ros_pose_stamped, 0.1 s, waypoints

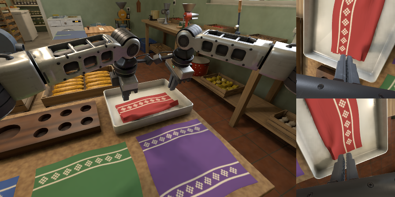R 600 -217 871, 29 6 -95, 94 18 30, 6. L 566 -27 870, 29 6 -96, -94 -17 -29, 2. Base. Head -12 35. Camera 126 -18 1163, 80 -17 -57, -21 -98 0
right_pose: {position: {x: 0.6003, y: -0.2172, z: 0.8707}, orientation: {x: 0.630, y: 0.761, z: 0.117, w: 0.095}}
right_gripper: {position: 0.0057}
left_pose: {position: {x: 0.5660, y: -0.0271, z: 0.8704}, orientation: {x: -0.760, y: 0.633, z: -0.093, w: 0.116}}
left_gripper: {position: 0.0023}
base: {forward: 0.0000, left: 0.0000, turn_left: 0.000}
head: {pan: -0.209, tilt: 0.610}

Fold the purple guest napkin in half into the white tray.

right_pose: {position: {x: 0.5570, y: -0.2312, z: 0.8665}, orientation: {x: 0.634, y: 0.767, z: 0.077, w: 0.061}}
right_gripper: {position: 0.0380}
left_pose: {position: {x: 0.5234, y: -0.0420, z: 0.8662}, orientation: {x: -0.767, y: 0.634, z: -0.063, w: 0.077}}
left_gripper: {position: 0.0380}
base: {forward: -0.0001, left: 0.0001, turn_left: 0.000}
head: {pan: -0.206, tilt: 0.610}
